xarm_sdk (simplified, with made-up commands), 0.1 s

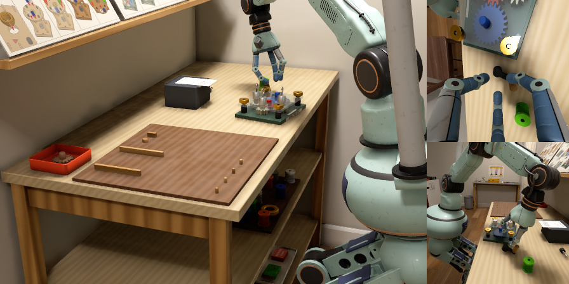R 332 -411 71, -31 16 -94, 82 -45 -35, 36, tips 0 -26 146, 22 13 146, -22 13 146. Base. Camera -100 1387 554, 32 -88 -36, -94 -33 -1
arm.set_servo_cartesian([332.3, -410.8, 71.1, -159.6, 0.1, 61.6])
arm.set_gripper_position(214)
arm.move_thumb(0.0, -26.0, 146.4)
arm.move_index(22.3, 13.3, 146.1)
arm.move_middle(-22.4, 12.8, 146.4)
base.move(0.0, 0.0, 0.0)

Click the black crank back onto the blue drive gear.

arm.set_servo_cartesian([324.2, -406.8, 49.4, -159.6, 0.1, 62.5])
arm.set_gripper_position(216)
arm.move_thumb(0.0, -26.3, 146.4)
arm.move_index(22.7, 13.5, 146.1)
arm.move_middle(-23.0, 12.9, 146.4)
base.move(-0.1, 0.1, 0.0)
